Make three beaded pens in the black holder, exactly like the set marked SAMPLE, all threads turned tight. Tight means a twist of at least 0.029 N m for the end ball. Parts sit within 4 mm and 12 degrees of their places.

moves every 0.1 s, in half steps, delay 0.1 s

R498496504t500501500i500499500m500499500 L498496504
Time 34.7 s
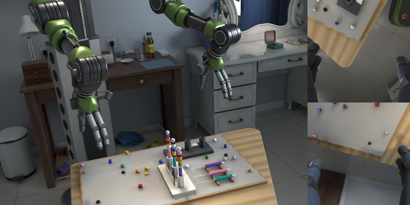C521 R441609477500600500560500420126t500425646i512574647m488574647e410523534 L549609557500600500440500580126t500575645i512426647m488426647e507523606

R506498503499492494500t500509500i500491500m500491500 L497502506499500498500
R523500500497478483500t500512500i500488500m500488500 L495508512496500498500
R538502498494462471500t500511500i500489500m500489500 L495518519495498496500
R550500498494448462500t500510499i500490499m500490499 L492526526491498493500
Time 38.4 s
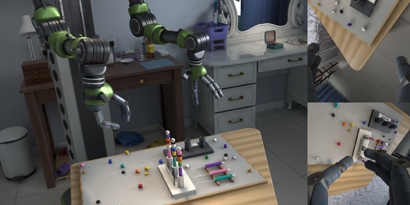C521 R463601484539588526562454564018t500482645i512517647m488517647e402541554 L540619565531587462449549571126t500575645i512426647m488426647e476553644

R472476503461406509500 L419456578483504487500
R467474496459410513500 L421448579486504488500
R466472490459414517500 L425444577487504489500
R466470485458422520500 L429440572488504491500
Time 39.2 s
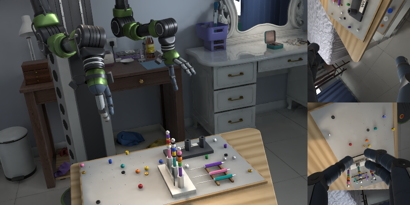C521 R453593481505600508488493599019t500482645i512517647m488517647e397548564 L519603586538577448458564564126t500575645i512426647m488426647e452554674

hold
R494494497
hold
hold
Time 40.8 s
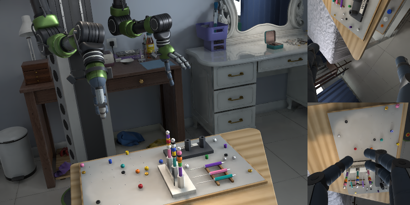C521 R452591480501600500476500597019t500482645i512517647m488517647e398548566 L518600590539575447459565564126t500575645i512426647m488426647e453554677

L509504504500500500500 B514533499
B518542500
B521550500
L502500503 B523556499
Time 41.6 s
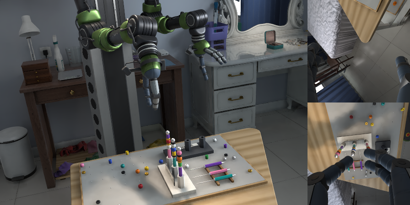C521 R498591491500600500477500597019t500482645i512517647m488517647e443548577 L563601601539576447460565564126t500575645i512426647m488426647e498554688

B526563499
B525559499
B522553499
B519546499
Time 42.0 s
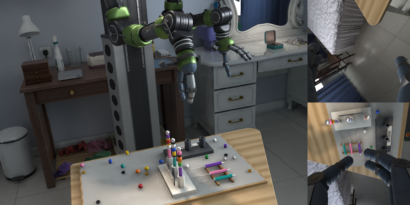C521 R521591497500600500477500597019t500482645i512517647m488517647e463548582 L587601606538576447460565564126t500575645i512426647m488426647e518554693

B516538500
B513530500
B509520500
B504510499
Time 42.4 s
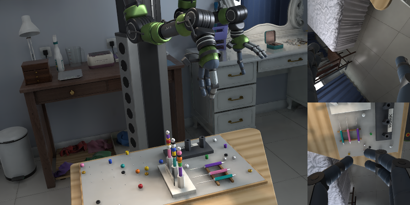C521 R538591501500600500477500597019t500482645i512517647m488517647e482548587 L604601610538576447460565564126t500575645i512426647m488426647e538554698

hold
hold
hold
hold
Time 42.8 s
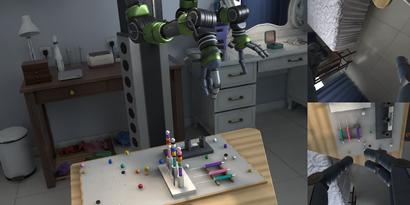C521 R537591501500600500477500597019t500482645i512517647m488517647e483548587 L603600610538575447460565564126t500575645i512426647m488426647e539554698

hold
hold
hold
hold
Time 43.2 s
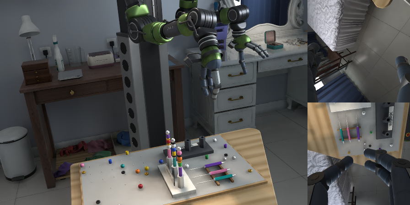C521 R538591501500600500477500597019t500482645i512517647m488517647e483548587 L604601610538576447460565564126t500575645i512426647m488426647e539554698

hold
hold
hold
hold
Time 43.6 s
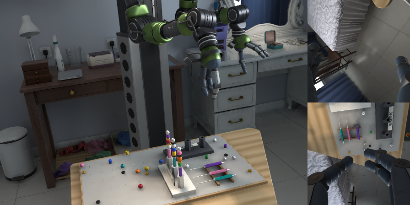C521 R538591501500600500477500597019t500482645i512517647m488517647e483548587 L604600610538576447460565564126t500575645i512426647m488426647e539554698

hold
R499502503 L499502503
R499512503e502512499 L499512503e502512499
R497524502e502526499 L497524502e502526499
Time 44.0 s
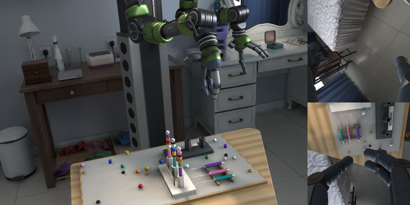C521 R538591501500600500477500597019t500482645i512517647m488517647e483548587 L604601610538576447460565564126t500575645i512426647m488426647e539554698

R497540502e502542499 L498540501e502544499
R498552501e502552499 L498554501e502552499
R498566501e500556500 L500566500e502558499
R501568502e500558500 L499568503e500558500
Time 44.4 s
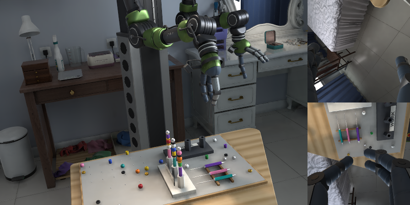C521 R538599501500600500477500597019t500482645i512517647m488517647e483555587 L604609610538576447460565564126t500575645i512426647m488426647e539561698

R499566503e500558500 L499566503e500558500
R499556503e502558499 L499558503e500558500
R499554503e502558499 L498556501e502558499
R498556501e502558499 L498556501e502558499
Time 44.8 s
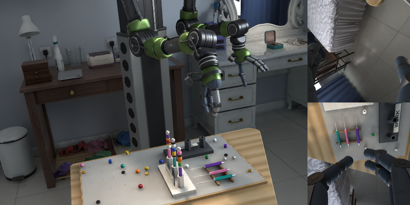C521 R538609501500600500477500597019t500482645i512517647m488517647e483564587 L604618610538576447460565564126t500575645i512426647m488426647e539570698

R498558501e502558499 L498558501e502558499
R498556501e502558499 L498556501e502558499
R498556501e502558499 L498556501e502558499
R498556501e502558499 L499556503e502558499
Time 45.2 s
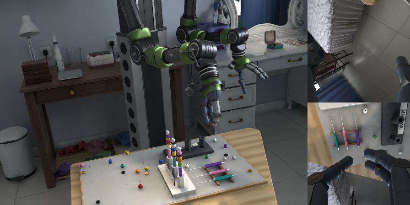C521 R538618501500600500477500597019t500482645i512517647m488517647e483573587 L604627610538576447460565564126t500575645i512426647m488426647e539579698

R499556503e502558499 L499556503e501558497
R499554503e502558499 L499556503e501558497
R499554503e502558499 L498556501e502558499
R498556501e502558499 L498556501e502558499
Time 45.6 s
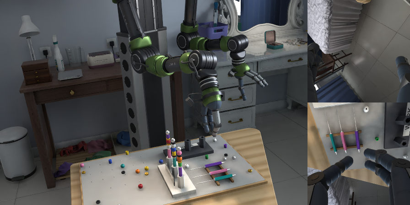C521 R538627501500600500477500597019t500482645i512517647m488517647e483582587 L604636610538576447460565564126t500575645i512426647m488426647e539588698

R498556501e502558499 L498556501e502558499
R498556501e501558497 L500554500e501558497
R500548500e502556496 L500548500e501558497
R500538500e502550496 L500538500e502554496
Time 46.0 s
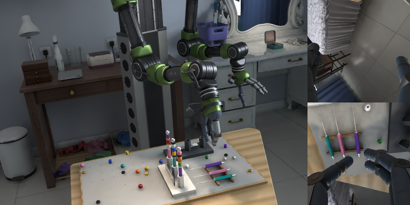C521 R538635501500600500477500597019t500482645i512517647m488517647e483591587 L604645610538576447460565564126t500575645i512426647m488426647e539596698

Re502534496 L499524503e501536497
R499512503
hold
hold
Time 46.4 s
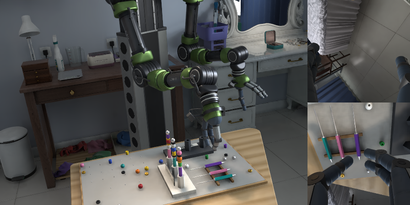C521 R538638501500600500477500597019t500482645i512517647m488517647e483595587 L604648610538576447460565564126t500575645i512426647m488426647e539601698

hold
hold
R497516499
R497536499500498500500
R496558498500496500500
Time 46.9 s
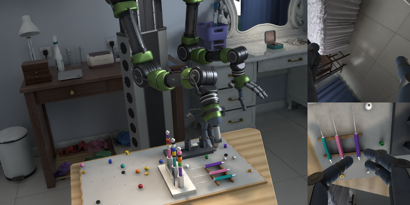C521 R538639501500600500477500597019t500482645i512517647m488517647e483596587 L604648610538576447460565564126t500575645i512426647m488426647e539601698

R498572497
R496576498500496500500
R496572498
R497558499
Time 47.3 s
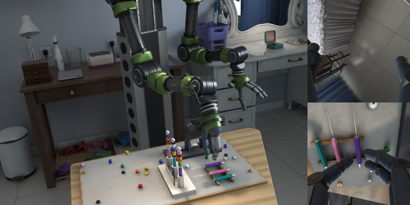C521 R537649500500600500476500597019t500482645i512517647m488517647e483596587 L604648610538576447460565564126t500575645i512426647m488426647e539601698

R498542501
hold
hold
R498504501
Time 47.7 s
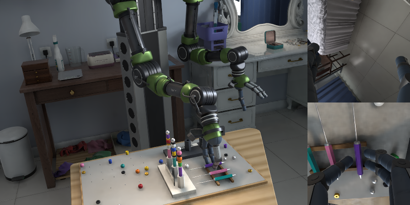C521 R537657500500600500475500597019t500482645i512517647m488517647e483596587 L604648610538576447460565564126t500575645i512426647m488426647e539601698

hold
hold
hold
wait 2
Rt500505500i500495500m500495500
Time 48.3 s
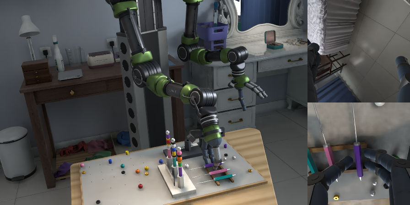C521 R537657500500600500475500597019t500482645i512517647m488517647e483596587 L604648610538576447460565564126t500575645i512426647m488426647e539601698

hold
Ri500495500m500495500
Rt500505500i500495500m500495500
Rt500500501i500495500m500495500
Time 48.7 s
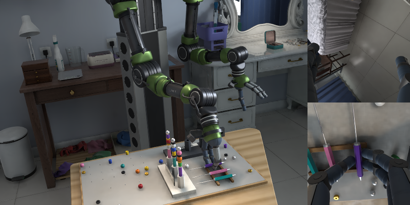C521 R537657500500600500475500597009t500486646i512513647m488513647e483596587 L604648610538576447460565564126t500575645i512426647m488426647e539601698

Rt500501499i500499499m500499499
Rt500505498i500497498m500497498
Rt500509496i500496498m500496498
Rt500509496i500494498m500494498
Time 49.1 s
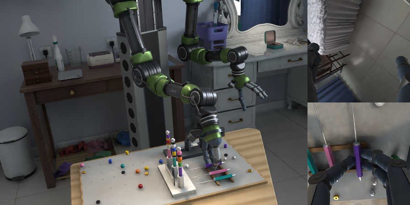C521 R537657500500600500475500597008t500487645i512512646m488512646e483596587 L604648610538576447460565564126t500575645i512426647m488426647e539601698

hold
R499488503i500493498m500493498
R498472504
R495460508488498503500
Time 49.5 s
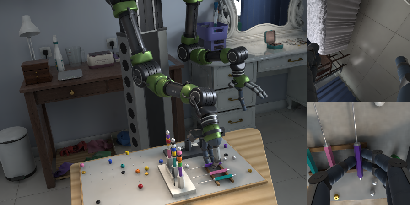C521 R537656500500600500475500597007t500487645i512511647m488511647e482596587 L604648610538576447460565564126t500575645i512426647m488426647e539601698

R488456514467494508500
R479456527449488516500
R469456537436482526500
R458454546431478536500
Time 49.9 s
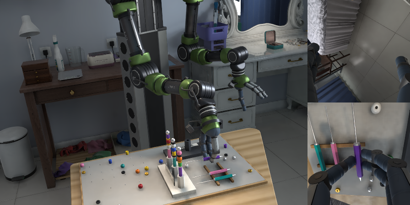C521 R535649502494598480470518594007t500487645i512511647m488511647e478600597 L604648610538576447460565564126t500575645i512426647m488426647e539601698

R449458551429474544500
R444462554432472550500
R445468553435470555500
R448472549439468557500
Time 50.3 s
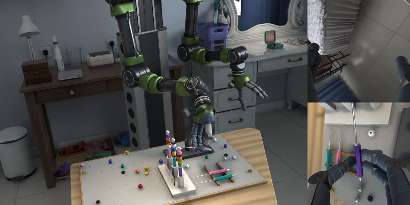C521 R526643509477580445450539578007t500487645i512511647m488511647e467603612 L604648610538576447460565564126t500575645i512426647m488426647e539601698

R450476548441466561500
R450478548443464561500
R448478549444464563500
R442478551447464564500
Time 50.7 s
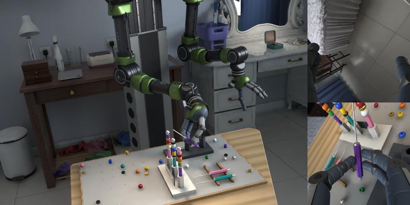C521 R518639516468550420426539554007t500487645i512511647m488511647e455603621 L604648610538576447460565564126t500575645i512426647m488426647e539601698

R433476556449464567500
R431478557454464567500
R437482554458466567500
R451492543466472560500
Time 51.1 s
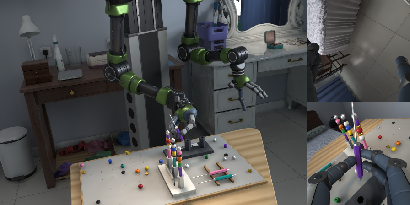C521 R509634523473517405407520531007t500487645i512511647m488511647e442600631 L604648610538576447460565564126t500575645i512426647m488426647e539601698

R466504529474480550500
R482510517484488535500
R491508508491494519500 L500500500
hold
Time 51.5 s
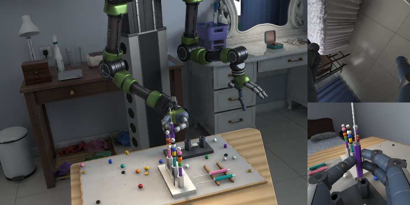C521 R505635527479501402402501521007t500487645i512511647m488511647e439598635 L604648610538576447460565564126t500575645i512426647m488426647e539601698

hold
hold
hold
R499504498500506500500
R500510496500512500500
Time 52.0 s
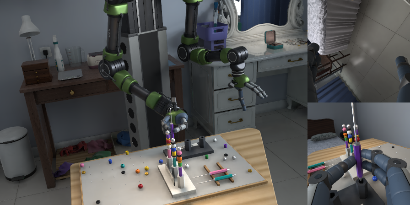C521 R504635527479500402402500521007t500487645i512511647m488511647e439598635 L604648610538576447460565564126t500575645i512426647m488426647e539601698

R500520496500512500500
R499528498
R497534499
R498536501500502500500
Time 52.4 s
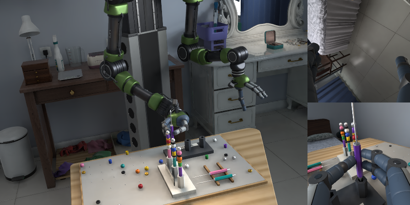C521 R504638526474500403403500526007t500487645i512511647m488511647e441600632 L604648610538576447460565564126t500575645i512426647m488426647e539601698

R498534501
R500526500
R500518500
hold
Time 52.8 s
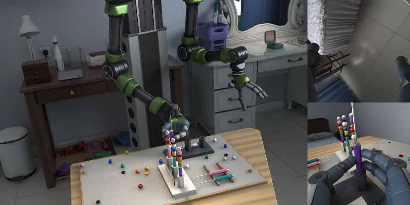C521 R504643526474500404404500526007t500487645i512511647m488511647e443600631 L604648610538576447460565564126t500575645i512426647m488426647e539601698

hold
hold
hold
Rt500503499i500497499m500496499
Rt500501500i500499500m500499500
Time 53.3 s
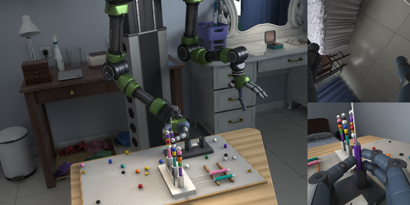C521 R504644526474500404404500526007t500487645i512511647m488511647e443600631 L604648610538576447460565564126t500575645i512426647m488426647e539601698

Rt500499500i500502500m500502500
Rt500497500i500503500m500503500
Rt500496500i500504500m500504500
Rm500504500
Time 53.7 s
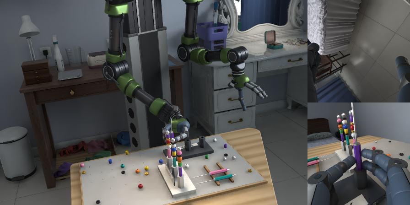C521 R504644526474500404404500526011t500485645i512513647m488513647e443600631 L604648610538576447460565564126t500575645i512426647m488426647e539601698

Rt500499500m500504500
Rm500503500
R503492512m500502500
R507478531
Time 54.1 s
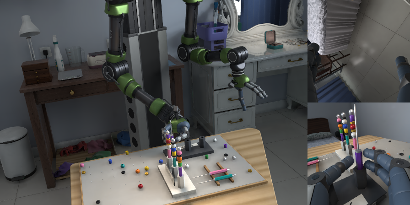C521 R504644526474500404404500526017t500483645i512516647m488517647e443600631 L604648610538576447460565564126t500575645i512426647m488426647e539601698

R510452541500500496500m500499500
R509420539497498488500i500502500m500500499
R506392526497498472500t500499500
R504378511498498453500
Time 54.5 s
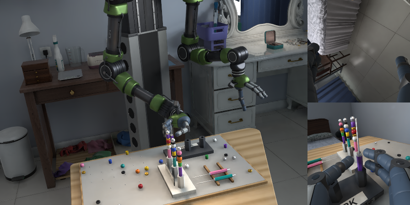C521 R506636532474501403404503526017t500483645i512517647m488517646e437599632 L604648610538576447460565564126t500575645i512426647m488426647e539601698

R510380497505504437500
R517394481514512429500
R528424465526520426500
R538456450534526429500
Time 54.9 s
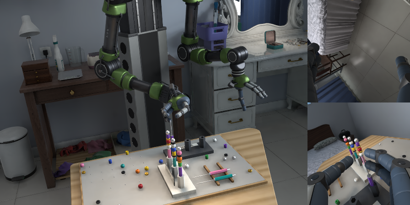C521 R507619531473512404410532529019t500482645i512518647m488518646e436598632 L604648610538575447460565564126t500575645i512426647m488426647e539601698

R547488435544528432500
R557512420549530438500
R565530410555530440500
R569542404558528445500
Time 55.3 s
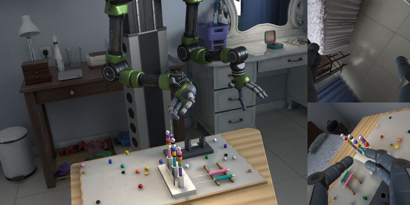C521 R514618521469543415432552551019t500482645i512518647m488518646e451602624 L604648610538576447460565564126t500575645i512426647m488426647e539601698

R569548401562526447500
R568550402564522448500
R567550400568520450500
R565552401572516453500
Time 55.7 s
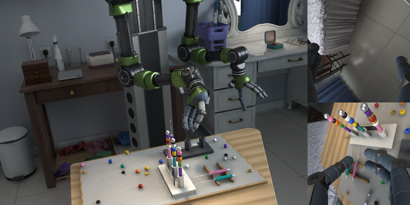C521 R525627506475575439456547576019t500482645i512518647m488518646e469602609 L604648610538576447460565564126t500575645i512426647m488426647e539601698

R567554398573514459500
R570558394573510466500
R567556398574510475500
R558552410576508483500
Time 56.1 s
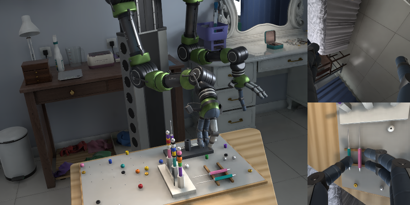C521 R535637490490596474470522593019t500482645i512518647m488518646e485595585 L604648610538576447460565564126t500575645i512426647m488426647e539601698

R544542432571508491500
R526530457557506494500
R513518478540504497500
R503510494
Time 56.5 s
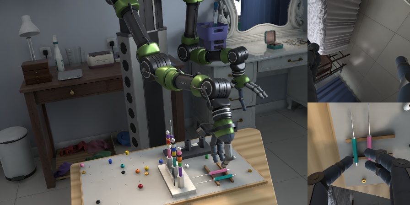C521 R542644480495599510475489596019t500482645i512518647m488518646e495579563 L604648610538576447460565564126t500575645i512426647m488426647e539601698

hold
hold
hold
hold
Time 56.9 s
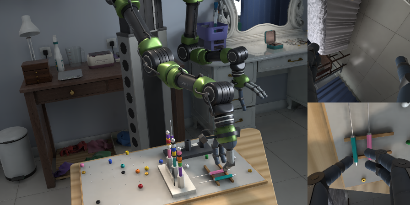C521 R543645480495599517475483595019t500482645i512518647m488518646e496576560 L604648610538576447460565564126t500575645i512426647m488426647e539601698

hold
R498516501500502500500
R498534501500504500500
R497552499
R499558498
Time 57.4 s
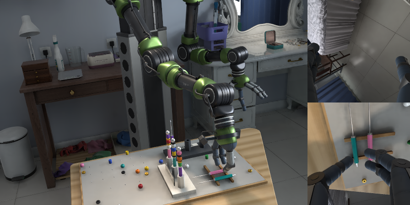C521 R543648479496598517476483596019t500482645i512518647m488518646e496575559 L604648610538576447460565564126t500575645i512426647m488426647e539601698

R498552501
R498540501
R499524503
hold
